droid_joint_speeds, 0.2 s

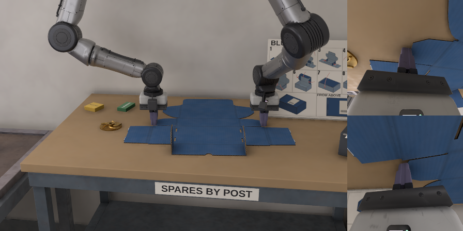R joints -14 40 -39 96 23 -60 16, 210 -303 13, 0 0 -100, -39 92 0, 0. L joints -18 20 -63 97 -7 -71 90, 58 59 12, 0 0 -100, 39 -92 0, 0. Torso joints 610. Base. Camera -1282 -699 622, 83 42 -36, 45 -89 -1

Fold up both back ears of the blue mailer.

[-0.04, 0.06, 0.02, 0.16, 0.00, -0.10, 0.05, 1.00, 0.00, 0.00, 0.00, 0.00, 0.00, 0.00, 0.00, 1.00, 0.000, 0.000, 0.000, 0.00]
